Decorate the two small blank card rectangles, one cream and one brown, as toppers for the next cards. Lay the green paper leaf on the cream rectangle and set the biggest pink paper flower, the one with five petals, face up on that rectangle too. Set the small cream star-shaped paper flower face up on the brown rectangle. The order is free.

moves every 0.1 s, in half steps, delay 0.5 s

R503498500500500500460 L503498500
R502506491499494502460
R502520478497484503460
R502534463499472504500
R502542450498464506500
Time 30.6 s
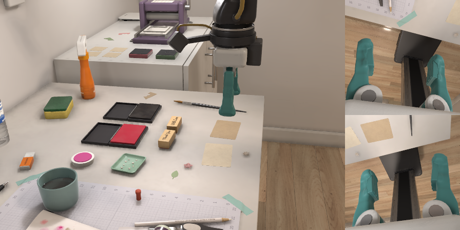C525 R538554496500600500525500597072e606464486 L521563394500600500525500597072e584464393

R501546444497462507460
R503546443495462506465
R501546442495460506500
R501546442495458506500
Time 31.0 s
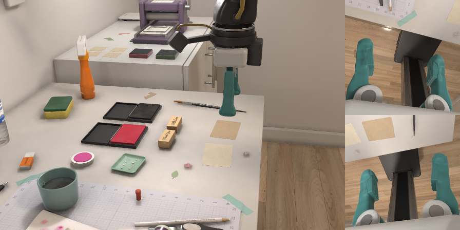C525 R538557493499600499518501598069e606465486 L521563394500600500525500597072e584464393

R501546442497460507500
R504546441497460507500
R504546441495460509500
R503546443494460508500
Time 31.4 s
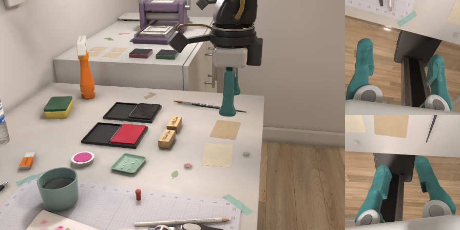C525 R538566482496600496491504600031e603466485 L521563394500600500525500597072e584464393

R501546442495460506500
R500546443497460507500
R501546442497460507500
R503546443495460506500
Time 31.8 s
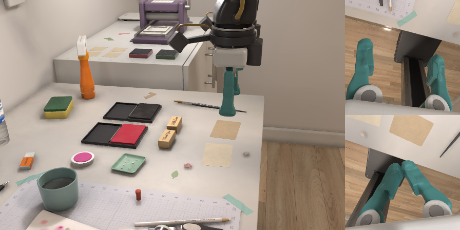C525 R537576470493599492463505593000e599470484 L521563394500600500525500597072e584464393

R503546446495462506500
R503548446495462509500
R503550446495460509500
R502552447497460507500
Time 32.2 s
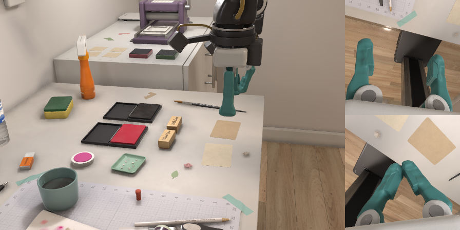C525 R537586458492599487438505578000e593476482 L521563394500600500525500597072e584464393

R502554450495460506500
R502556453495460506500
R503552464497464507500
R502542478498472506500
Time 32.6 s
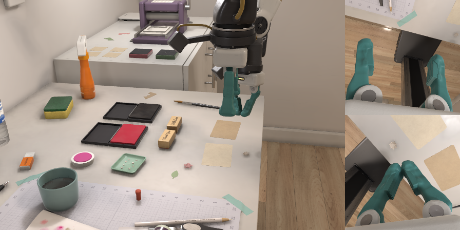C525 R537596447492598482419504558000e587484480 L521563394500600500525500597072e584464393

R502526491497484503500
R501510498499494502500
hold
hold
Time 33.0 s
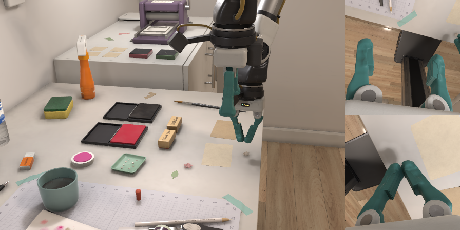C525 R537608436494597477406502533000e581494478 L521563394500600500525500597072e584464393

hold
L502498501
hold
R503498503
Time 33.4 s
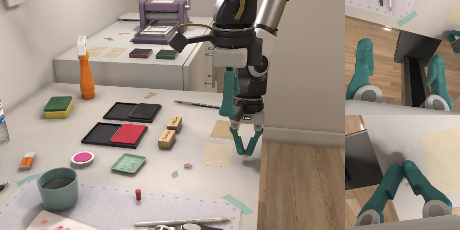C525 R537613434494597475403500523000e579501478 L521563394500600500525500597072e584464393

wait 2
R504500501
R507510501
R510520500
R507520501
R503512500
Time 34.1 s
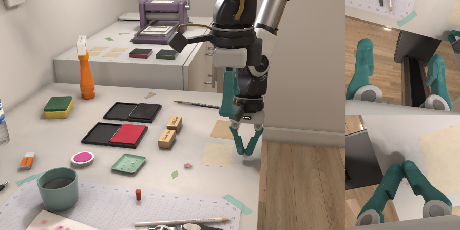C525 R538612435494597475403500523000e579500478 L521563394500600500525500597072e584464393

R503506500
R503504500
R502504501
R502508501
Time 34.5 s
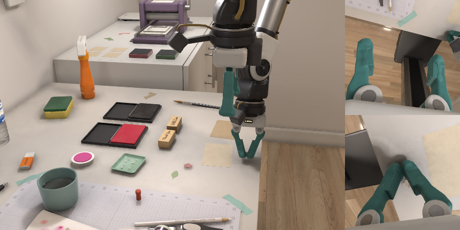C525 R539615435494597475403500523000e578502478 L521563394500600500525500597072e584464393

hold
hold
R503504505
R504500511
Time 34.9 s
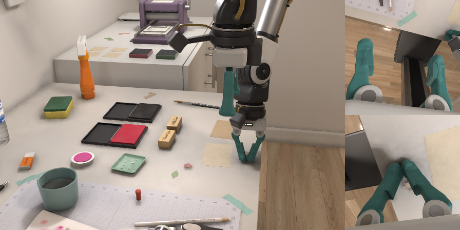C525 R539617435494597475403500523000e578503477 L521563394500600500525500597072e584464393

R505498517
R505500519500500500500
R505500517
R505498517
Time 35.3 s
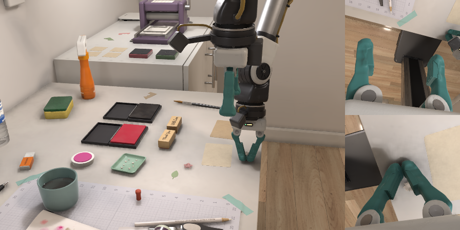C525 R539617435494597475403500523000e578504477 L521563394500600500525500597072e584464393

R506500518
R506500521
R508500522
R507500523
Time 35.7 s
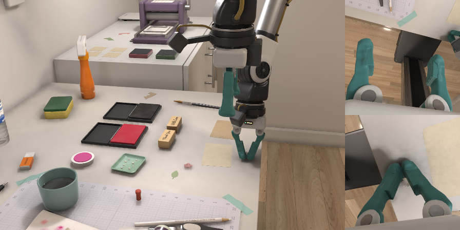C525 R539617437494597475403500523000e578503479 L521563394500600500525500597072e584464393

R507500523
R507498523
R507500523
R507500523
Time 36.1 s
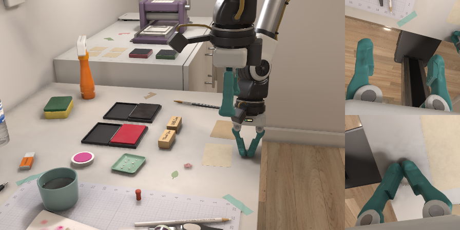C525 R540617440494597475403500523000e578502481 L521563393500600500525500597072e584464393

R507500523
R507500523
R507500523
R507498523
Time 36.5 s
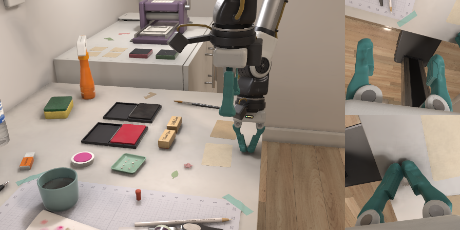C525 R541617445494597475403500523000e579501484 L521563394500600500525500597072e584464393

R507498523
R506500521
R508500522500496500500
R510498523500490500500
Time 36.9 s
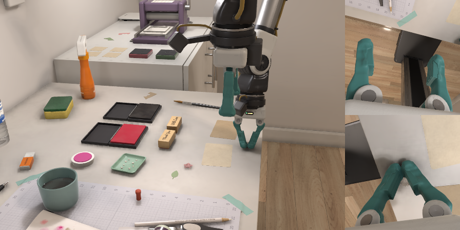C525 R542617449494597475403500523000e579501488 L521563394500600500525500597072e584464393

R508498519500478500500
R507500516500470500500
R508500512500464500500
R510498510500462500500
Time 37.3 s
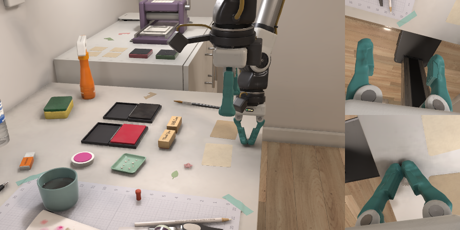C525 R543617453494597475403500523000e580500491 L521563394500600500525500597072e584464393

R508498509500460500500
R507500511500460500500
R507500511500462500500
R506498512500462500500
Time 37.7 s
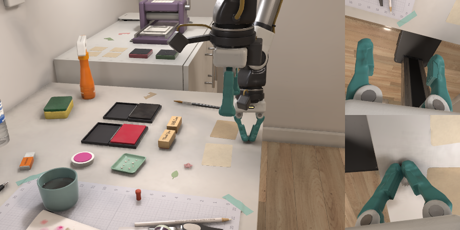C525 R544617457498597474400500507000e581501496 L521563394500600500525500597072e584464393

R506498512500460500500
R504500511500460500500
R503500513500462500500
R503498513500462500500
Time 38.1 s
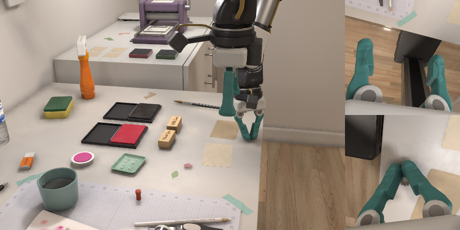C525 R546617459505597475402500479000e581504500 L521563394500600500525500597072e584464393

R501498511500460500500
R501500511500460500500
R500500510500462500500
R500498510500464500500
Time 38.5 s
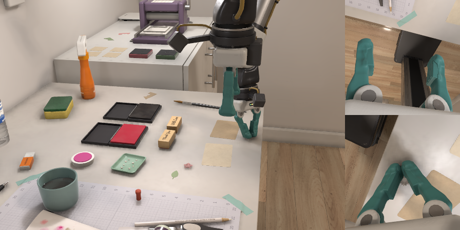C525 R546617461512597477412500453000e582506503 L521563394500600500525500597072e584464393

R498500512502464501500
R496500512502466501500
R493500512500472500500e496504489
R491498511500480500500e496502489
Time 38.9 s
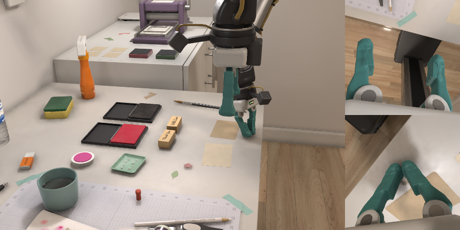C525 R546617464518597481428500431000e582509504 L521563394500600500525500597072e584464393

R491500508e494500485
R492500507e496500489
R489498507e498498490
R491498505500500500500e498502493
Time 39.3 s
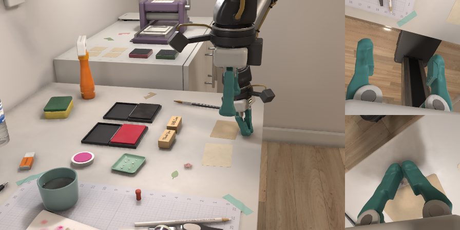C525 R545617466522597487447500415000e581511503 L521563394500600500525500597072e584464393

R491496505e496500489
R492496507e498498490
R492496507e498498490
R491498505e496502489
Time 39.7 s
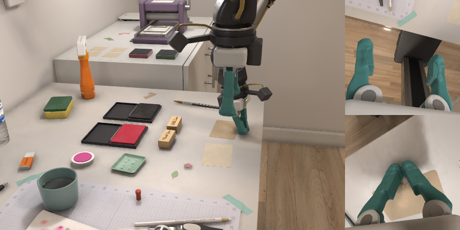C525 R543617467523597488452500412000e580511501 L521563394500600500525500597072e584464393

R491498505
R492498507
R491498508
R489498507
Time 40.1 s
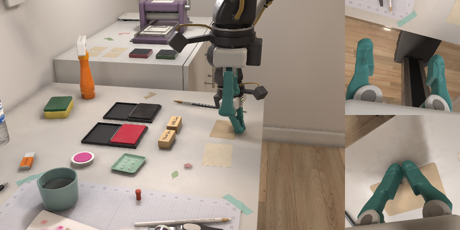C525 R541616469523597488452500412000e580511499 L521563394500600500525500597072e584464393

R491498505
R493498505
R496500505
hold
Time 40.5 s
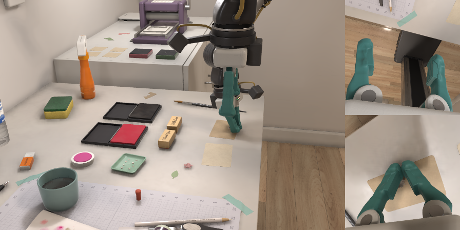C525 R539616470523597488452500412000e579511498 L521563394500600500525500597072e584464393

hold
hold
hold
hold
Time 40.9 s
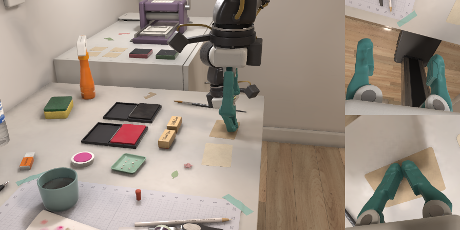C525 R537616471523597488452500412000e579512498 L521563394500600500525500597072e584464393

hold
R503496500
hold
R504496498
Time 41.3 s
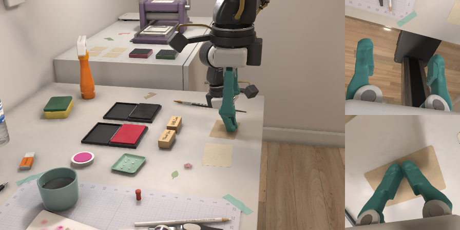C525 R536616471523597488452500412000e579513498 L521563394500600500525500597072e584464393

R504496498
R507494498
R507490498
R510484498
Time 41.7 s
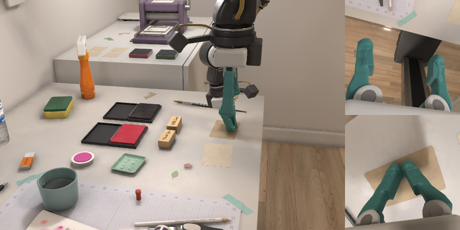C525 R536616471523597488452500412000e579513498 L521563394500600500525500597072e584464393

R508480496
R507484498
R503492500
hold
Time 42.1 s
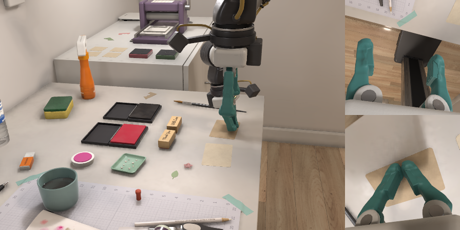C525 R537615471523597488452500412000e579512498 L521563394500600500525500597072e584464393

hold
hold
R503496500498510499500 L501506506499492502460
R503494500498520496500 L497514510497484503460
